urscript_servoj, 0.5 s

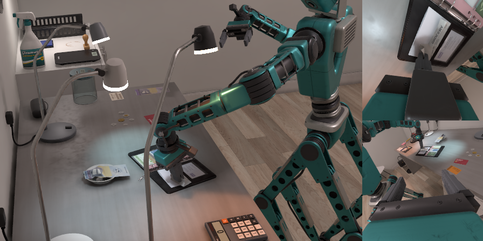R joints 41 35 -24 97 -65 86 -47, 432 -93 254, -18 92 -34, 98 14 -15, 94. L joints -12 89 -15 71 111 -74 -42, 296 588 31, -7 -25 -97, -28 -93 26, 2. Torso joints 141. Camera -439 1765 905, 47 -77 -44, -86 -51 -3
servoj([0.7192, 0.6130, -0.4257, 1.6911, -1.1393, 1.5046, -0.8266]) # right
rq_move(0) # right
servoj([-0.2019, 1.5543, -0.2613, 1.2464, 1.9356, -1.2896, -0.7243]) # left
rq_move(251) # left
set_torso([0.141])

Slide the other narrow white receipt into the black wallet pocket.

servoj([-0.2360, 1.6012, -0.2961, 1.2980, 1.9879, -1.2386, -0.7568]) # left
rq_move(255) # left
